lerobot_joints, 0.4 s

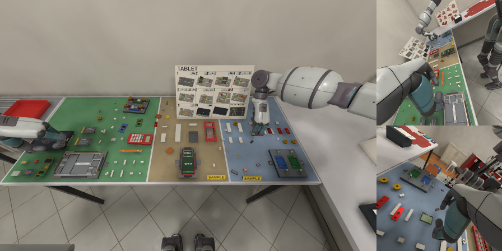R joints 86 52 -97 87 107 -99 -140, 566 -352 53, 0 2 -100, -100 10 0, 17, tips 24 32 133, 25 85 135, 9 55 93. L joints 98 108 -97 123 119 -63 -64, 358 476 225, 0 0 -100, -34 94 0, 8, tips 24 -38 133, 26 -79 135, 9 -54 93. Torso joints 554. Base. Head 0 53. Camera 122 0 666, 60 0 -80, 0 -100 0
{"right_j1.pos": 86.0, "right_j2.pos": 51.9, "right_j3.pos": -97.3, "right_j4.pos": 86.8, "right_j5.pos": 106.8, "right_j6.pos": -99.0, "right_j7.pos": -140.3, "right_grip.pos": 15, "right_thumb_x.pos": 24.1, "right_thumb_y.pos": 31.8, "right_thumb_z.pos": 132.8, "right_index_x.pos": 25.3, "right_index_y.pos": 84.8, "right_index_z.pos": 135.1, "right_middle_x.pos": 8.5, "right_middle_y.pos": 54.6, "right_middle_z.pos": 92.7, "left_j1.pos": 98.2, "left_j2.pos": 107.5, "left_j3.pos": -96.6, "left_j4.pos": 123.4, "left_j5.pos": 118.7, "left_j6.pos": -62.7, "left_j7.pos": -64.0, "left_grip.pos": 7, "left_thumb_x.pos": 24.0, "left_thumb_y.pos": -38.0, "left_thumb_z.pos": 133.4, "left_index_x.pos": 26.1, "left_index_y.pos": -79.0, "left_index_z.pos": 134.9, "left_middle_x.pos": 8.9, "left_middle_y.pos": -54.3, "left_middle_z.pos": 92.8, "t1.pos": 554.3, "forward.pos": 0.0, "left.pos": 0.0, "turn_left.pos": 0.0, "pan.pos": 0.0, "tilt.pos": 52.8}

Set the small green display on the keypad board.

{"right_j1.pos": 85.6, "right_j2.pos": 51.4, "right_j3.pos": -97.7, "right_j4.pos": 85.9, "right_j5.pos": 104.8, "right_j6.pos": -99.2, "right_j7.pos": -141.9, "right_grip.pos": 15, "right_thumb_x.pos": 24.1, "right_thumb_y.pos": 31.6, "right_thumb_z.pos": 132.8, "right_index_x.pos": 25.3, "right_index_y.pos": 84.8, "right_index_z.pos": 134.9, "right_middle_x.pos": 8.5, "right_middle_y.pos": 54.7, "right_middle_z.pos": 92.7, "left_j1.pos": 98.2, "left_j2.pos": 107.5, "left_j3.pos": -96.6, "left_j4.pos": 123.4, "left_j5.pos": 118.7, "left_j6.pos": -62.7, "left_j7.pos": -64.0, "left_grip.pos": 7, "left_thumb_x.pos": 23.9, "left_thumb_y.pos": -38.1, "left_thumb_z.pos": 133.4, "left_index_x.pos": 26.0, "left_index_y.pos": -79.0, "left_index_z.pos": 134.8, "left_middle_x.pos": 8.9, "left_middle_y.pos": -54.3, "left_middle_z.pos": 93.0, "t1.pos": 554.1, "forward.pos": 0.0, "left.pos": 0.0, "turn_left.pos": 0.0, "pan.pos": 0.0, "tilt.pos": 52.8}
